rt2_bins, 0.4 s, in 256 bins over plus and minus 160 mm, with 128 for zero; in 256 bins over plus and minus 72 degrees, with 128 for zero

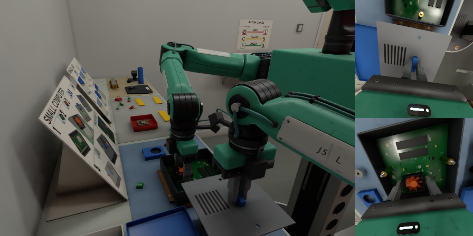R 540 -18 31, 0 0 -100, 2 100 0, 64. L 496 185 107, 0 0 -100, -100 1 0, 13. Base. Camera 735 456 430, -32 -86 -40, -94 34 1

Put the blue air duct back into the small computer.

0 130 124 155 128 128 128 89 128 128 128 128 128 128 255 128 128 128
